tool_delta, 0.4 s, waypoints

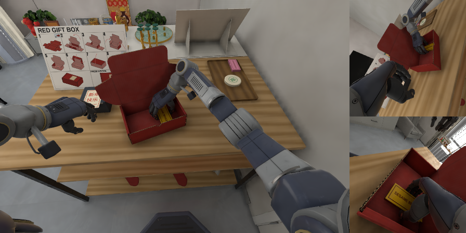R -51 575 458, 0 100 0, -92 0 -40, 55, tips 15 10 125, 21 81 125, 3 80 126, -12 80 122, -27 76 110. L -282 411 290, -10 97 24, -53 15 -83, 32, tips 15 -23 124, 21 -70 125, 4 -71 125, -13 -71 122, -28 -73 110. Base. Head -3 52. Camera 593, 0 79 61, 100 0 0

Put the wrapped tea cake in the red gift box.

R500500500500500500510t500496500i500505500m501506500r500507500l500510500 L500500500500500500499t500500500i500500500m500500500r500500500l500500500 B500500500
